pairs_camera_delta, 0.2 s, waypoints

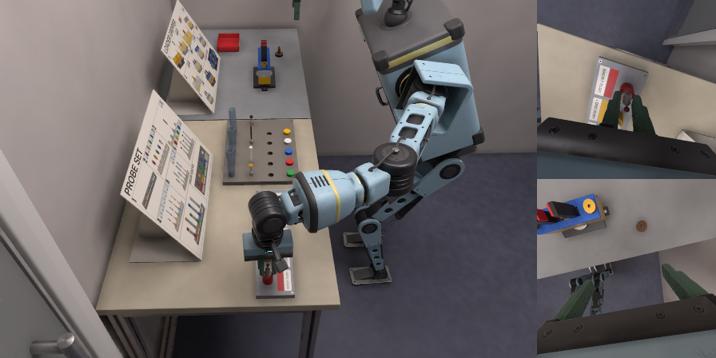R 109 -675 1697, 0 71 71, -2 -71 71, 110. L -1 220 1031, 0 71 70, -99 8 -7, 19. Base. Camera 935, 0 -71 -70

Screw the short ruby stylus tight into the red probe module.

R: position x=+0 y=+0 z=+0 | L: position x=-1 y=-1 z=+0 rotation rx=-0.1 ry=-21.7 rz=-20.8 | base forward=+0 left=+0 turn_left=+0.0
